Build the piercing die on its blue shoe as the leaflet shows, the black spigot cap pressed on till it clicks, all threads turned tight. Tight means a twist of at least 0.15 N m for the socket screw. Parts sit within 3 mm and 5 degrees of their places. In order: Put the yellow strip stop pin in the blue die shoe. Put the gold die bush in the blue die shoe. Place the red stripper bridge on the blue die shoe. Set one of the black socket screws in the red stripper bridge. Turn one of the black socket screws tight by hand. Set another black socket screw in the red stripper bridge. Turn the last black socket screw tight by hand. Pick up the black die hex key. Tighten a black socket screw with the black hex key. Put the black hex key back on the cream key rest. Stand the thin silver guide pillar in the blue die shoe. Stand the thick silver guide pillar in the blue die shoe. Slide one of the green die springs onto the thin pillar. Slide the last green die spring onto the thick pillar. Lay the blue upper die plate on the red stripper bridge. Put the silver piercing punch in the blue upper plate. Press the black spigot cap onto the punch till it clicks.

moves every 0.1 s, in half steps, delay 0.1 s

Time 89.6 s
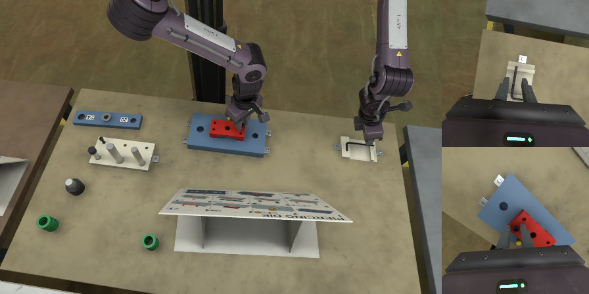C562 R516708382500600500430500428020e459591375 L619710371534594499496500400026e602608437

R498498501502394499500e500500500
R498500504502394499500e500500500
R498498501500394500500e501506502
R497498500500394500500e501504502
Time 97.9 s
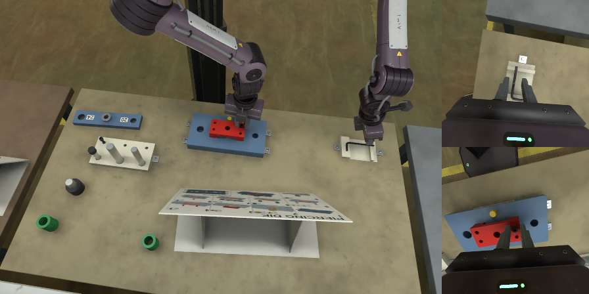C562 R516708382500600500597500477020e461588375 L619710371534594499496500400026e602608437

hold
hold
hold
hold
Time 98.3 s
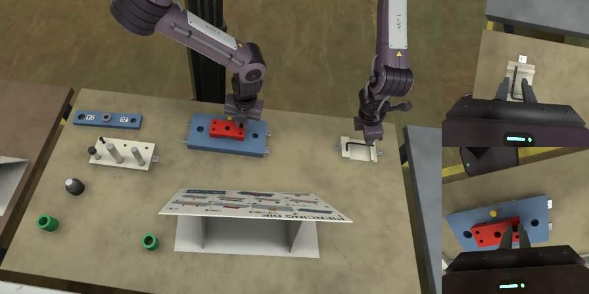C562 R515709382500600500597500477012e461588375 L619710371534594499496500400026e602608437

hold
hold
R498498501500546500500
R498498501499590498500
R498498501499606498500
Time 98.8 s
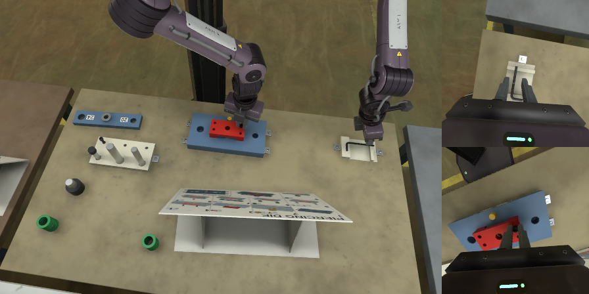C562 R515709382499600500589501454011e460589375 L619710371534594499496500400026e602608437

R498498501500606497500
R498498501500606497500
R497498503500606500500
R497498503500606500500
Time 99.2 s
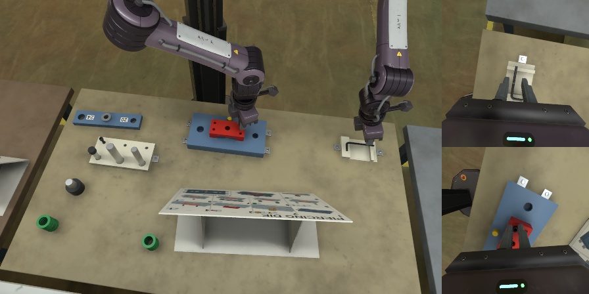C562 R515709382500600500528500404011e454597375 L619710371534594499496500400026e602608437

R497498503500606500500
R497498503500606500500
R497498503500606500500
R497498503500604500500
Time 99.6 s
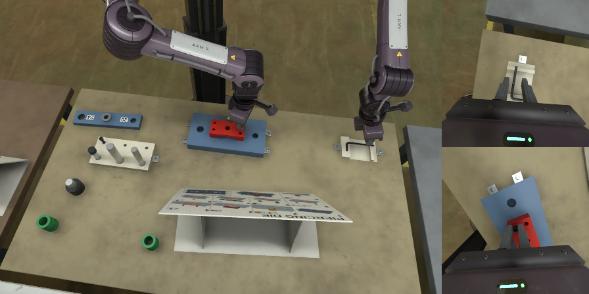C562 R515709382500600500449500414011e450605376 L619710371534594499496500400026e602608437

R497498503500606500500
R498498504500606500500
R498498504500606500500
R498498504500606500500
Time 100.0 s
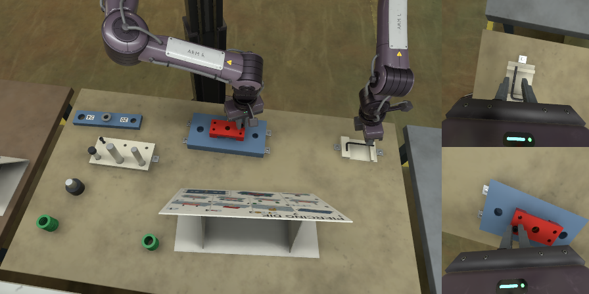C562 R515709382500600500403500477011e447612378 L619710371534594499496500400026e602608437

R498498504500606500500e501514504
R498498504500606500500e504502499
R498498504500606500500e507494496
R498498504500606500500
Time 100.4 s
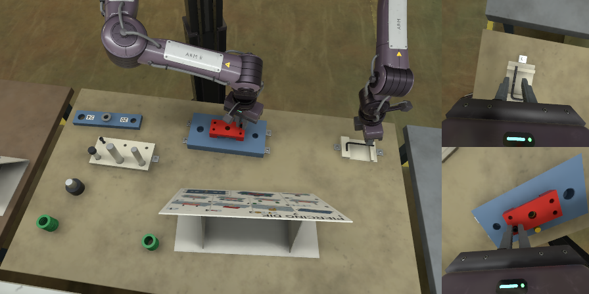C562 R515709382500600500417500555011e445616379 L619710371534594499496500400026e602608438

R498498504500606500500e506500501
R498498504500606500500e504496499
R498498504500606500500e504498499
R500498503500606500500e501504502
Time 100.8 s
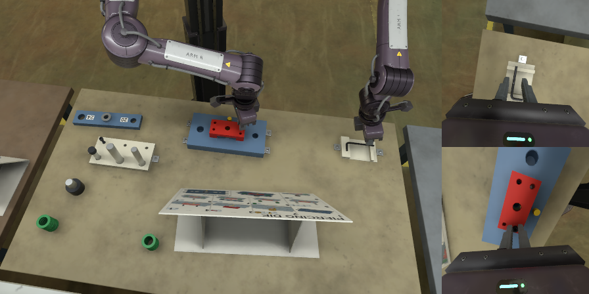C562 R515709382500600500483500599011e446615379 L619710371534594499496500400026e603608437

R500498503500606500500e503500500
R500498503499606498500e504496499
R500498503499598498510e503498500
R498498501500560500509
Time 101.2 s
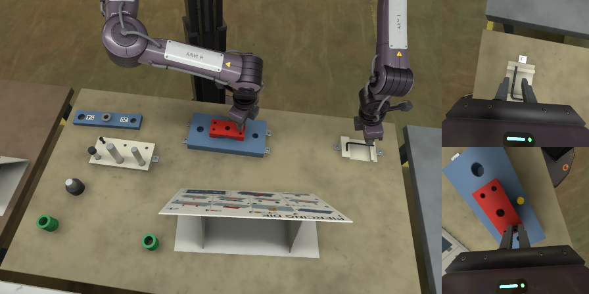C562 R515709382500600500559500581011e446615379 L619710371534594499496500400026e603608438

R498498501500520500500
hold
hold
hold
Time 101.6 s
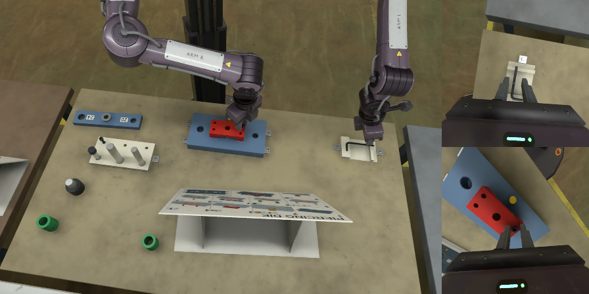C562 R516709382500600500572500569020e446616379 L619710371534594499496500400026e602608437

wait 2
R497498503
R497498503500494500500
R497500503500456500500
R498500501500414500500
R498498501500398500500e514470489
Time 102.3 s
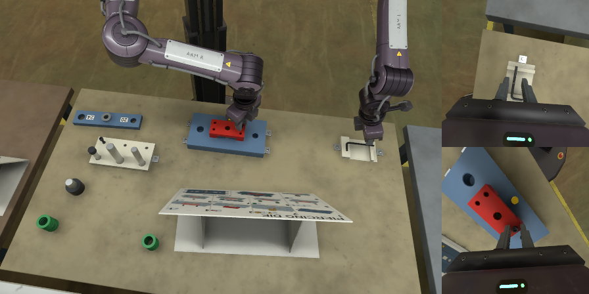C562 R515709382500600500562500579020e446615379 L619710371534594499496500400026e602608437

R498498501500394500500
R497498503500394500500
R497498503502394499500e515468490
R496498501500394500500
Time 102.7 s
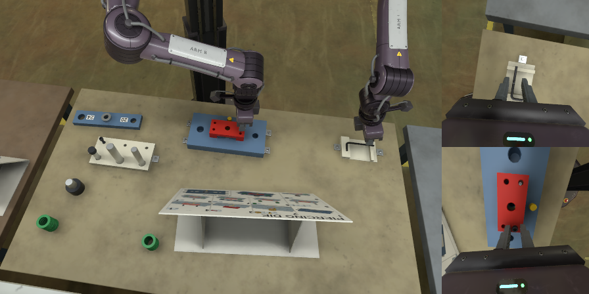C562 R516709382500600500487500599020e449609377 L619710371534594499496500400026e602608437

R497498500500394500500
R498498501500394500500
R498498501500394500500e523468497
R497498503500394500500
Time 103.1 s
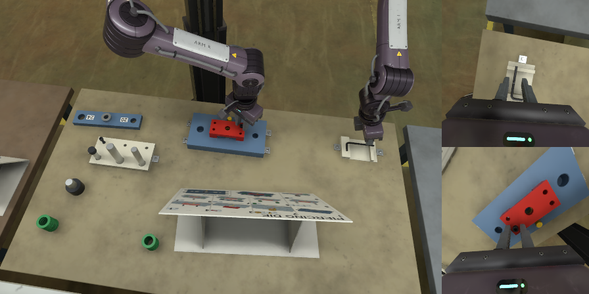C562 R516709382500600500419500558020e452602375 L619710371534594499496500400026e602608437

R497498503500394500500
R497498503500394500500e526464500
R498498501502394499500e521472501
R497498500502394499500e511484501
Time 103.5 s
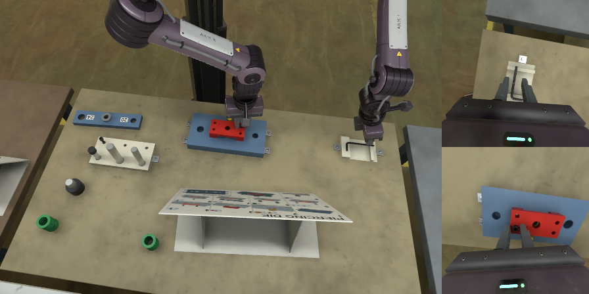C562 R515709382499600500402499481020e457594374 L619710371534594499496500400026e602608437

R496500501500394500500e503496500
R498498501499394498500e500502500
R498498501500394500500e504502502
R498498501500394500500e504500502
